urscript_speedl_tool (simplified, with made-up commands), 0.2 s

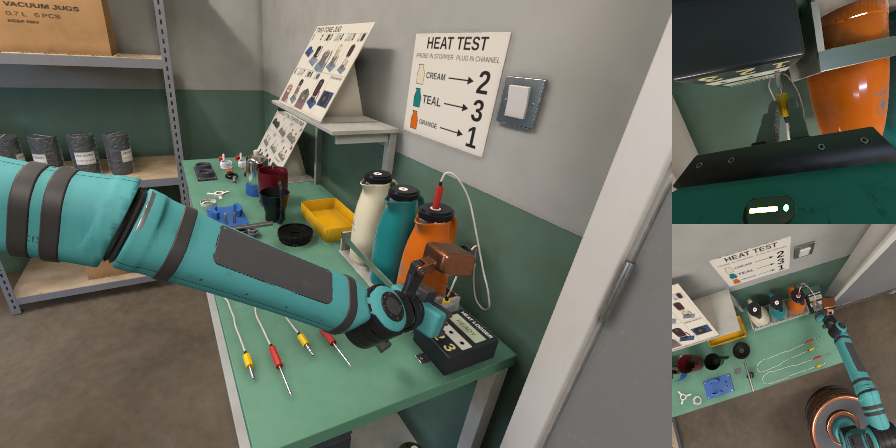R 243 453 590, 73 33 60, -63 -1 78, 13. Camera 552, 2 43 90, 100 -5 0

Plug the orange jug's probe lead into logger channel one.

speedl(in_tool([0.002, -0.001, 0.002, 0.00, 0.01, -0.02]), a=5)
rq_move(255)
